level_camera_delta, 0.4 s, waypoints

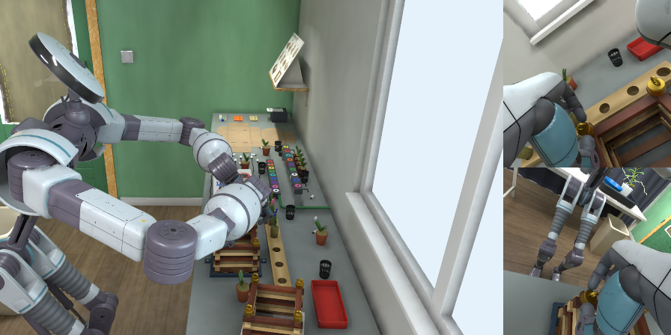R -88 858 1210, 0 100 0, -95 0 30, 13, tips 24 35 134, 26 82 135, 9 55 92. L 37 857 1346, 0 100 0, -100 0 -4, 13, tips 24 -34 133, 26 -82 135, 9 -54 93. Base. Camera 976, 1 42 91, 100 -3 0

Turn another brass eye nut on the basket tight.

R501501500499505499493t500505500i500495500m500500499 L500500500501504500493t500495500i500504500m500501499 B500500500
